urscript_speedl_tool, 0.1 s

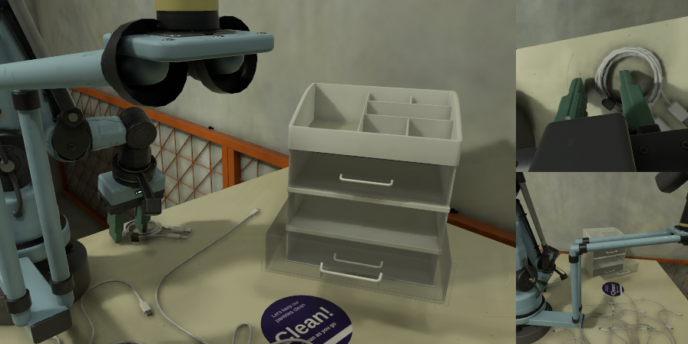R -228 382 688, -23 94 26, 74 0 68, 38. Camera 1151, 0 37 93, 100 0 0

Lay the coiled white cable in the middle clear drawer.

speedl(in_tool([0.000, 0.000, 0.000, 0.00, 0.00, 0.00]), a=5)
rq_move(153)
